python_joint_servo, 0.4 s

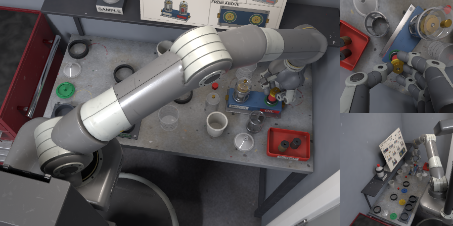R joints 58 54 11 72 -24 65 -101, 500 -516 124, 5 4 -100, 80 60 6, 19, tips 0 -18 175, 30 9 175, 0 24 178, -30 10 175. Torso joints 856. Base. Camera -183 -330 1199, 43 12 -90, 24 -97 -1
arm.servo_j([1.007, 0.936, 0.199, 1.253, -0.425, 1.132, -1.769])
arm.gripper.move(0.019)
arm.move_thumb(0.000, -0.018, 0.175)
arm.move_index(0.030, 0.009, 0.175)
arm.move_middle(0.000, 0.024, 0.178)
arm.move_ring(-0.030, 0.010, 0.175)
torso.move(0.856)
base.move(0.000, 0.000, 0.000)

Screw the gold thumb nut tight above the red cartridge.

arm.servo_j([0.881, 0.890, 0.004, 1.322, -0.234, 1.033, -0.982])
arm.gripper.move(0.004)
arm.move_thumb(0.000, -0.005, 0.169)
arm.move_index(0.030, 0.008, 0.175)
arm.move_middle(0.000, 0.007, 0.173)
